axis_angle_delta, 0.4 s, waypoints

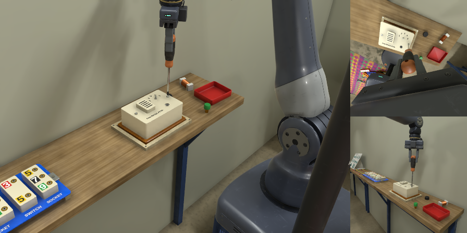R 543 3 256, -2 0 -100, 68 -73 -1, 31. Base. Camera -242 671 720, 61 -55 -57, -64 -76 4

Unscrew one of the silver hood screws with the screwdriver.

position: -0.1 0.1 -0.7; rotation: -0.02 0.00 1.00 28.2; gripper: 2.2
base: 0.1 0.0 0.0
